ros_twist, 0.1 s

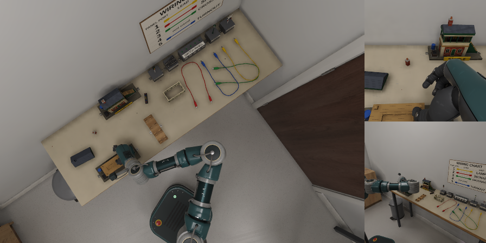R 525 -245 103, 38 39 -84, 73 -68 1, 24, tips 15 18 125, 16 72 125, 6 43 74, -10 40 66, -21 39 60. Base. Camera 276 -451 1277, 6 -9 -99, -84 -54 0

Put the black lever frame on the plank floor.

twist: {linear: {x: 0.004, y: -0.119, z: -0.008}, angular: {x: 0.00, y: 0.04, z: -0.70}}
gripper: {position: 0.022}
thumb: {thumb_x: -0.001, thumb_y: -0.071, thumb_z: 0.000}
index: {index_x: 0.000, index_y: 0.000, index_z: 0.000}
middle: {middle_x: 0.000, middle_y: 0.000, middle_z: 0.000}
ring: {ring_x: 0.000, ring_y: 0.000, ring_z: 0.000}
little: {little_x: 0.000, little_y: 0.000, little_z: 0.000}
cmd_vel: {linear: {x: 0.000, y: 0.000}, angular: {z: 0.00}}
